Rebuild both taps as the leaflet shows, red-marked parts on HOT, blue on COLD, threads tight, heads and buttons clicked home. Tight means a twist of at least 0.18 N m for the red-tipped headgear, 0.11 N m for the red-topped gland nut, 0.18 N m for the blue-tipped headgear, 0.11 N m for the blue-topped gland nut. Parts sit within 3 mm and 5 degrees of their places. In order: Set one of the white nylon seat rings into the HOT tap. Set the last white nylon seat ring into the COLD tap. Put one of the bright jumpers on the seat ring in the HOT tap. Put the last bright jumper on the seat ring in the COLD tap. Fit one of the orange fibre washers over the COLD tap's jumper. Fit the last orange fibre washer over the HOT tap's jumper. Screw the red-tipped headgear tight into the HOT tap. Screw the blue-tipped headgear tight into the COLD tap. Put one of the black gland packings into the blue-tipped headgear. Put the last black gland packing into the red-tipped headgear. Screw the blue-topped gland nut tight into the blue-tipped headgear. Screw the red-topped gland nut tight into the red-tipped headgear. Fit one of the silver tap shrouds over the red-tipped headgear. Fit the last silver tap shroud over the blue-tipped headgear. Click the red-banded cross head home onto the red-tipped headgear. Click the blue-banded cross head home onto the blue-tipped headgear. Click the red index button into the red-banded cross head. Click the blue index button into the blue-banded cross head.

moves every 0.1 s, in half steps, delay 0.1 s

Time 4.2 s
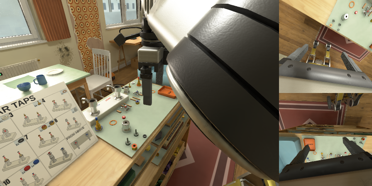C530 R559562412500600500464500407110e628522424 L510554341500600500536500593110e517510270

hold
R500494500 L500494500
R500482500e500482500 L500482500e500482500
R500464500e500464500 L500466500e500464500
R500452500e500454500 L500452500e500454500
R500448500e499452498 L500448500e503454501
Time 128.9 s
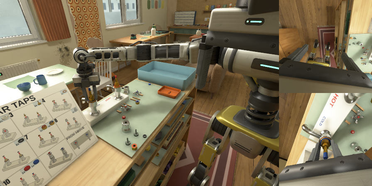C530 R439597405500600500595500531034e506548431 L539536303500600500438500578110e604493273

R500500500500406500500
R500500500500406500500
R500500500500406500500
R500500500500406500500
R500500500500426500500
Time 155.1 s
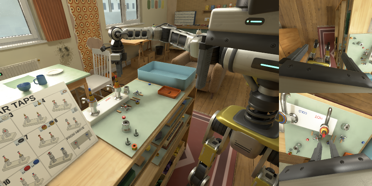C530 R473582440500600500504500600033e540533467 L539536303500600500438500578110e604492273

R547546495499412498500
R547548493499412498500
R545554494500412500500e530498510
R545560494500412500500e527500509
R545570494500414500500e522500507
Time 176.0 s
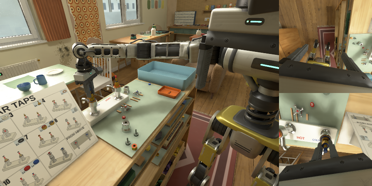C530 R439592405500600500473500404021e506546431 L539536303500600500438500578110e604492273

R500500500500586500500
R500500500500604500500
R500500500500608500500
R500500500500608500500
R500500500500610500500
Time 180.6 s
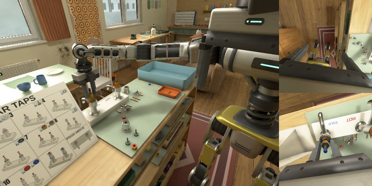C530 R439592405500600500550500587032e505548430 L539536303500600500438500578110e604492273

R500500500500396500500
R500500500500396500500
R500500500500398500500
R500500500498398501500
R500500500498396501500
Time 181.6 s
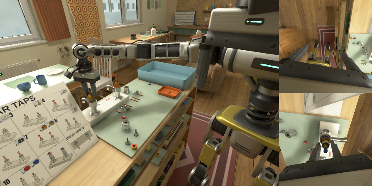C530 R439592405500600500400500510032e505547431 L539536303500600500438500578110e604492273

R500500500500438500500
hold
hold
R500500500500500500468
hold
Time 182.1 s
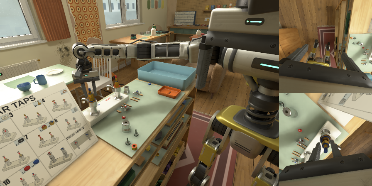C530 R439592405500600500404500473027e506547431 L539536303500600500438500578110e604492273

hold
hold
R500500500500508500500
R500500500500546500500
R500500500500586500500
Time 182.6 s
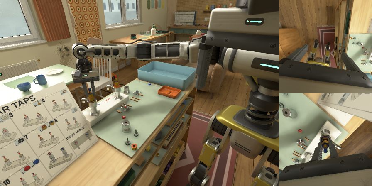C530 R439592405500600500401500487021e505547431 L539536303500600500438500578110e604492273

R500500500500606500500
R500500500500608500500
R500500500500610500500
R500500500500610500500
R500500500500610500500
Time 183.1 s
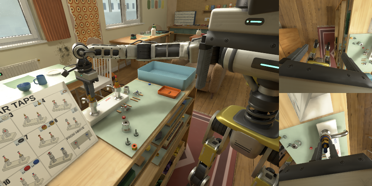C530 R439592405500600500435500576021e505548431 L539536303500600500438500578110e604492273

R500500500500610500500
R500500500500610500500
R500500500500610500500
R500500500500610500500
R500500500500610500500
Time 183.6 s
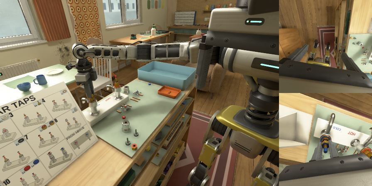C530 R439592405500600500530500595021e505549430 L539536303500600500438500578110e604492273

R500500500500610500500
R500500500500608500500
R500500500500608500500
R500500500500610500500
R500500500500610500500
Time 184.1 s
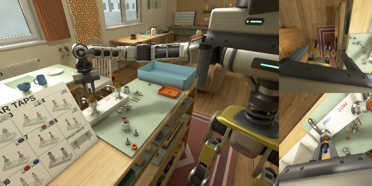C530 R439593405500600500597500526021e505550430 L539536303500600500438500578110e604492273

R500500500500608500500
R500500500500594500500
R500500500500576500500
R500500500500556500500
R500500500500540500500
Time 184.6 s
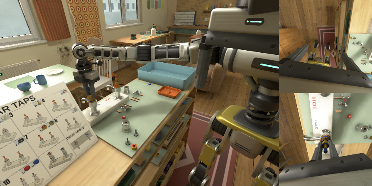C530 R439593405500600500587500452021e505550429 L539536303500600500438500578110e604492273

R500500500500528500500
R500500500500522500500
hold
hold
hold
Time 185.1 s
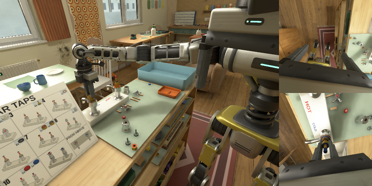C530 R439593405500600500580500440021e505550429 L539536303500600500438500578110e604492273

R501500502500504500511
hold
hold
hold
hold
hold
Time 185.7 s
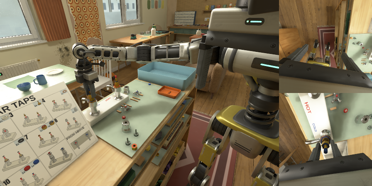C530 R439593405500600500579500439032e505550430 L539536303500600500438500578110e604492273

R500478500
R501452497
R509426490500490500500
R521420477500476500500
R543456456500454500500
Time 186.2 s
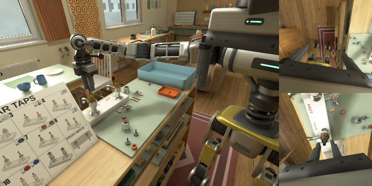C530 R441579403500600500584500445032e505546429 L539536303500600500438500578110e604492273

R562506440500436500500
R570542432500428500500e518514536
R570556432499428498500
R569562433499430498500
R569564433499430498500
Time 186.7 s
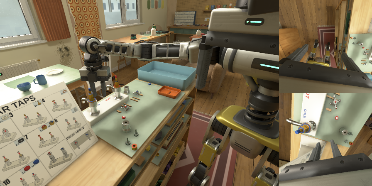C530 R457586388499600500600501499032e508549435 L539536303500600500438500578110e604492273

R569562433499430498500
R567562434500430500500
R567562434500430500500
R567560434499430498500
R567560436499430498500
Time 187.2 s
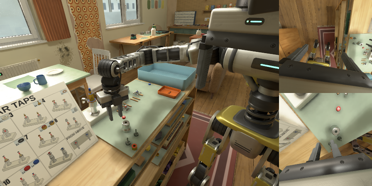C530 R475602370500600500580500560032e508555434 L539536303500600500438500578110e604492273

R566560436500432500500
R559558441500440500500
R550554451500448500500
R533542468498466501500
R517530483497482499500
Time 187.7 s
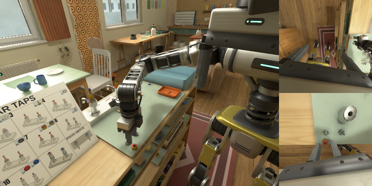C530 R491619355499600500534500594032e507564425 L539536302500600500438500578110e604492273

R506518493
R501510497
hold
hold
hold
R499514503
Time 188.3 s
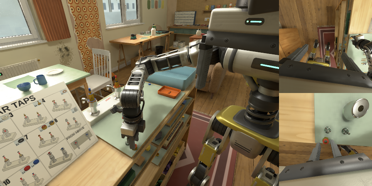C530 R492621354500600500532500595032e507565425 L539536303500600500438500578110e604492273

R499528503
R498528501500498500500
R497520499
R500512500
R501508502
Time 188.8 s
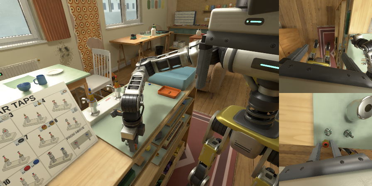C530 R491626354500600500531500595032e508566425 L539536303500600500438500578110e604492273

hold
hold
R500500500500500500468
hold
hold
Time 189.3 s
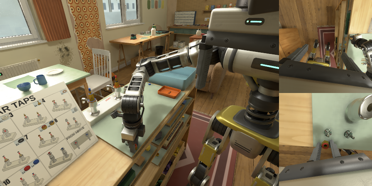C530 R492627354500600500531500595021e508567425 L539536303500600500438500578110e604492273

hold
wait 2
R500476500
R499452503500496500500
R492430523501478502500
R486422548502458499500
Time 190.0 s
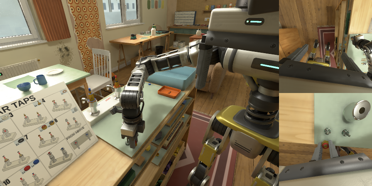C530 R491619356499600500525500597021e507563427 L539536302500600500438500578110e604492273

R480428572502436499500
R475442587500422500500
R474452594500414500500
R473456596500410500500
R471456597502408499500
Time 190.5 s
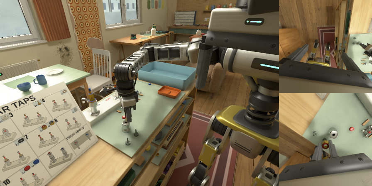C530 R485604376500600500463500593021e512553441 L539536303500600500438500578110e604492273

R471458597502408499500
R472458599500408500500
R472458599500408500500
R473458598502408499500
R473458596502410499500
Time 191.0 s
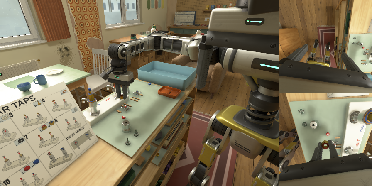C530 R476591405500600500404500527021e526539458 L539536303500600500438500578110e604492273

R471456597500410500500
R472456599500408500500
R472458599500408500500e523490515
R472462594502410499500e514500509
R475470585503418501500
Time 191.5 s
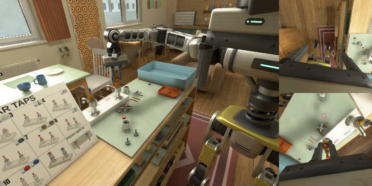C530 R469581429500600499411500454021e532534463 L539536303500600500438500578110e604492273

R480480570503432501500
R489498545500458500500
R495510519500480500500
hold
hold
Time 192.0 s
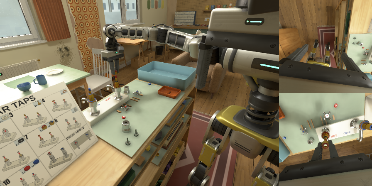C530 R465579442500600500438500421021e534534463 L539536303500600500438500578110e604492273

R499502498
hold
hold
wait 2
R502508499
R502518499
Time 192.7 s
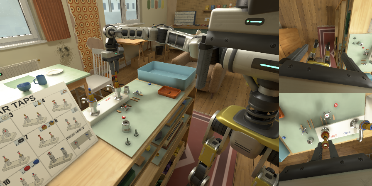C530 R465579441500600500438500422021e534534464 L539536303500600500438500578110e604492273

R502526499
R500528500
R500524500
R500516500
R500508500
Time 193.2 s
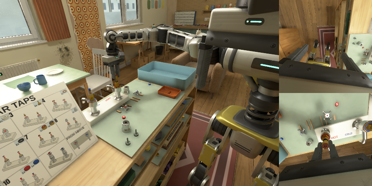C530 R466585441500600500438500422021e534533464 L539536303500600500438500578110e604492273

hold
hold
R500514500
R500528500
R500526500
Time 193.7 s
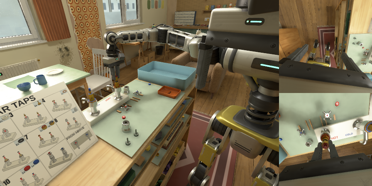C530 R466587441500600500438500422021e534533464 L539536303500600500438500578110e604492273

R500518500500506500500
R500508500500544500500
R500502500500586500500
R500502500500606500500
R500502500500608500500
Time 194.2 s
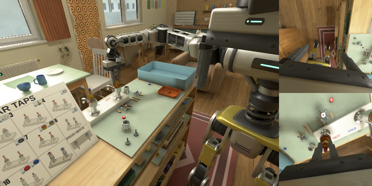C530 R466591441500600500411500454021e534533464 L539536303500600500438500578110e604492273

R500502500500610500500e500502500
R500502500500610500500
R500502500500610500500
R500502500500610500500
R500502500500610500500
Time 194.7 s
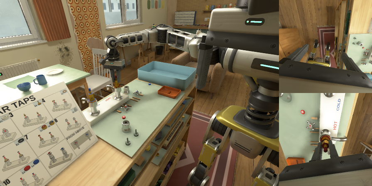C530 R465591441500600500414500550021e534533463 L539536303500600500438500578110e604493273

R500502500500610500500e501506502
R500502500500610500500
R500502500500610500500
R502502499500610500500
R502500499500610500500
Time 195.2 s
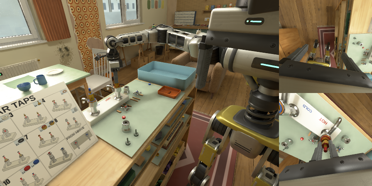C530 R465592441500600500487500599021e534533464 L539536303500600500438500578110e604492273

R502500499500608500500
R502500499500608500500
R502500499500610500500
R501500497500610500500
R501500497500610500500e500502500
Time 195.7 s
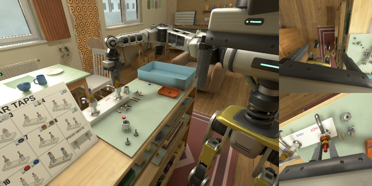C530 R465592441500600500583500555021e534532464 L539536303500600500438500578110e604492273

R501500497500610500500
R499500498500610500500
R499500498500610500500
R499500498500610500500
R499500498500602500500e500502500
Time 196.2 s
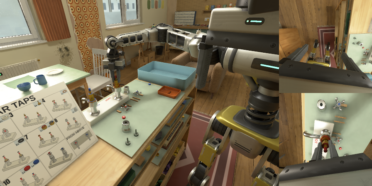C530 R466592441500600500595500468021e534532464 L539536303500600500438500578110e604492273

R499500498500564500500
R499500498500524500500
hold
hold
R499500498500498500511
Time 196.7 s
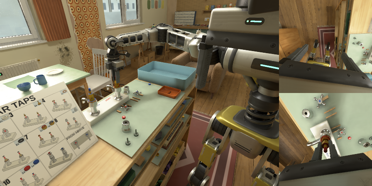C530 R466592441500600500568500427021e534532464 L539536303500600500438500578110e604493273

hold
hold
hold
R501500502500492500500
R501500502500456500500
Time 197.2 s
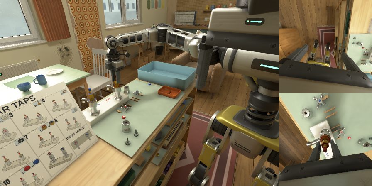C530 R465592441500600500569500428032e534532463 L539536303500600500438500578110e604493273

R500500500500416500500
R500500500500396500500
R500500500500392500500
R500500500500390500500
R500500500500390500500e501508502
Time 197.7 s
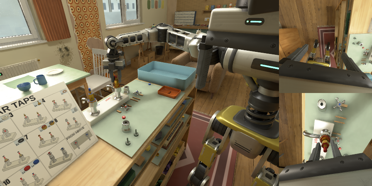C530 R466592441500600500599500490032e534532463 L539536303500600500438500578110e604493273

R500500500500390500500
R500500500500390500500
R500500500500392500500
R500500500500392500500
R500500500500392500500
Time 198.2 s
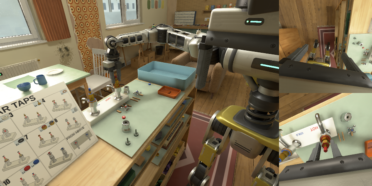C530 R466592441500600500561500579032e534533464 L539536303500600500438500578110e604492273

R500500500500390500500
R500500500500390500500
R500500500500392500500
R500500500500392500500e501508502
R500500500500390500500
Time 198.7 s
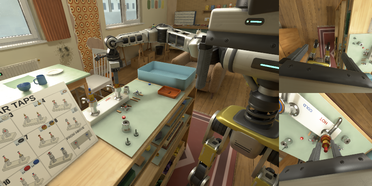C530 R466592441500600500466500594032e534532463 L539536303500600500438500578110e604492273

R500500500500390500500
R501500502500392500500
R500500500500392500500
R500500500500390500500
R500500500500390500500
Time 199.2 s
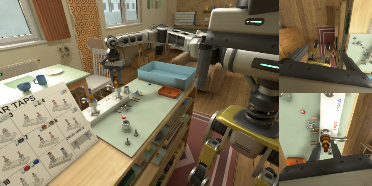C530 R466592441500600500402500522032e534533464 L539536303500600500438500578110e604492273

R500500500500392500500
R500500500500392500500
R500500500499390498500e500506500
R500500500499390498500
R500500500500398500500
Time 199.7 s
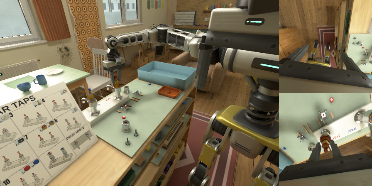C530 R466592441500600500430500429032e534533464 L539536302500600500438500578110e604492273

R500500500500436500500
R500500500500476500500
hold
R500500500500502500468
hold
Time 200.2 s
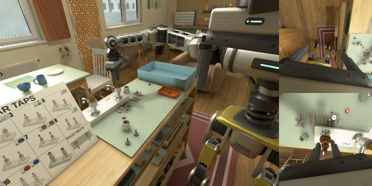C530 R466592441500600500472500404032e534533464 L539536303500600500438500578110e604492273

hold
hold
R500500500500506500500
R500500500500544500500
R500500500500586500500
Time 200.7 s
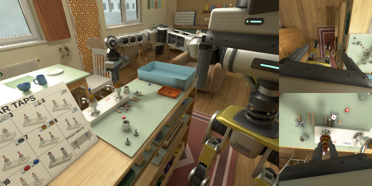C530 R466592441500600500466500406021e534533464 L539536303500600500438500578110e604492273

R500500500500606500500
R500500500500608500500e503502501
R500500500500608500500
R500500500500608500500
R500500500500610500500
